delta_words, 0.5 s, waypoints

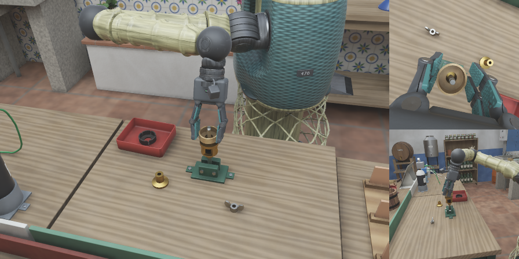R 10 591 737, -9 93 -36, -97 0 25, 54. Camera 754, -3 62 79, 100 4 0

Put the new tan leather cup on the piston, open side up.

R down 15 tipaway 0 open 21
